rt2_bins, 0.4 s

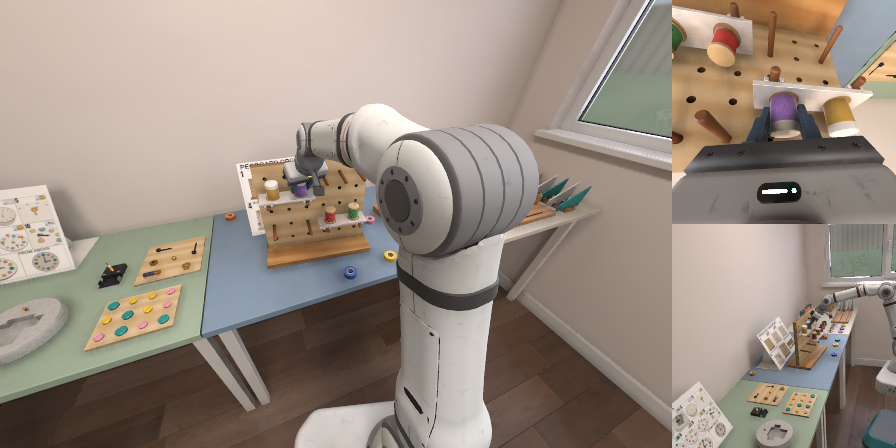R 646 199 286, 55 24 -80, -41 91 -1, 38. Base. Head -5 37. Camera 10 142 614, 80 -7 -60, -9 -100 0

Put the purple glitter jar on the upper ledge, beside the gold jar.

0 128 128 127 128 127 128 130 128 128 128 128 128
